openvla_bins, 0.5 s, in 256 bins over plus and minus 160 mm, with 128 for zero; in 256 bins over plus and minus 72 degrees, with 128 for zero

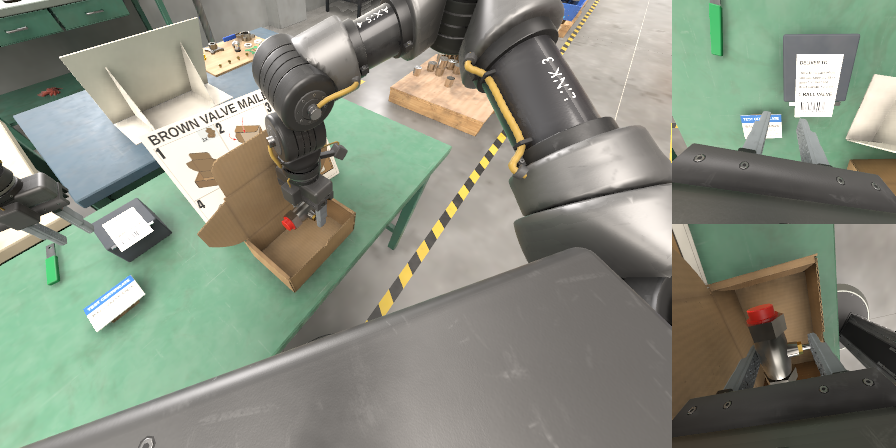R -62 -27 528, 0 55 83, 76 54 -36, 65. L -536 17 467, 1 55 84, 81 -50 32, 38. Base. Camera 557, 0 -55 -84

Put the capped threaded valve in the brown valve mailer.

123 128 146 128 128 127 127 27 142 141 128 127 127 87 128 128 128
